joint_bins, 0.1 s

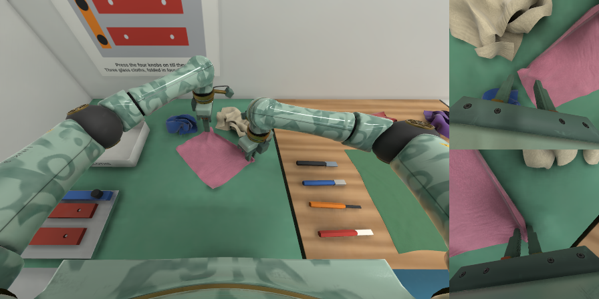R joints 80 29 -86 100 105 -103 67, 471 -98 813, -2 3 -100, 59 -81 -3, 14. L joints 83 10 -73 63 107 -114 -5, 594 66 859, 0 -1 -100, -100 4 0, 42. Torso joints 268. Base. Head 0 55. Camera 168 0 1291, 57 0 -82, 0 -100 0

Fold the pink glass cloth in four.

128 128 128 128 128 128 128 29 127 128 128 127 126 129 127 97 128 128 128 128 128 128
